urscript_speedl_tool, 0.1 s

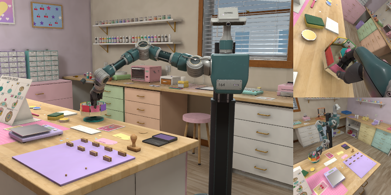R -315 351 1805, -3 100 5, -40 -6 91, 8, tips 15 36 124, 24 59 125, 6 57 125, -10 43 56, -22 41 51. Base. Camera 459, 0 16 99, 100 0 0

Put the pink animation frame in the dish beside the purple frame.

speedl(in_tool([-0.002, 0.006, -0.096, 0.00, 0.00, 0.00]), a=5)
rq_move(166)
set_thumb([0.000, -0.031, 0.002])
set_index([0.000, 0.024, 0.000])
set_middle([0.000, 0.027, 0.001])
set_ring([0.000, -0.019, 0.016])
set_little([0.000, 0.000, 0.000])
set_base([0.000, 0.000, 0.00])
